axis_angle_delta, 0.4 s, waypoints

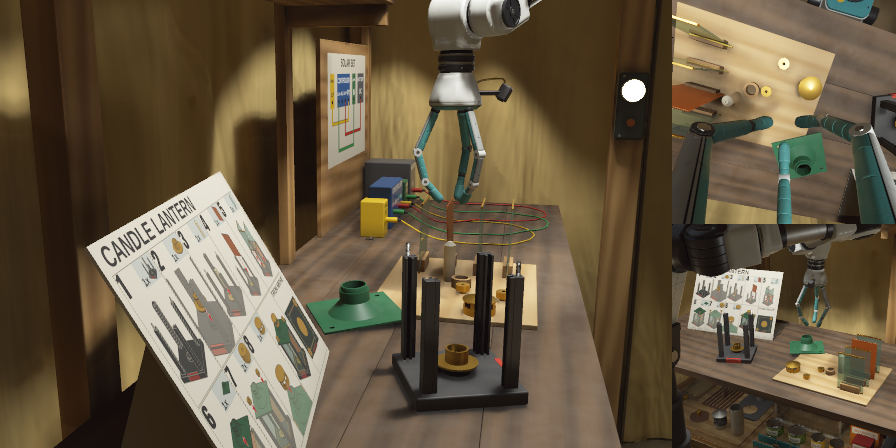R 563 -237 193, -1 3 -100, 29 96 2, 33, tips 0 -23 200, 20 11 199, -20 12 199. Camera 513 933 402, 21 -95 -22, -98 -21 0

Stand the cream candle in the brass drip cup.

position: 0.7 -9.8 -1.2; rotation: -0.13 -0.03 -0.99 11.3; gripper: 3.3; thumb: 0.0 0.0 0.0; index: 0.0 0.0 0.0; middle: 0.0 0.0 0.0
